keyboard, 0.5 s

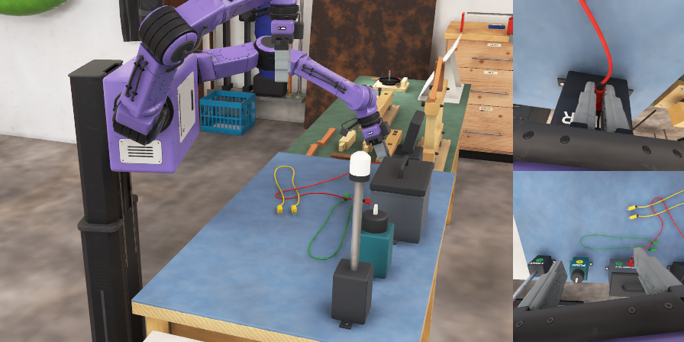R 62 330 1511, 0 100 0, 11 0 99, 94. L 401 695 1905, 40 91 -14, 35 0 94, 13. Base. Camera 1610, 0 36 93, 100 0 0

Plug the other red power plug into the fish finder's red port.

L> a6 w2 x13 B 0 0 -0.1
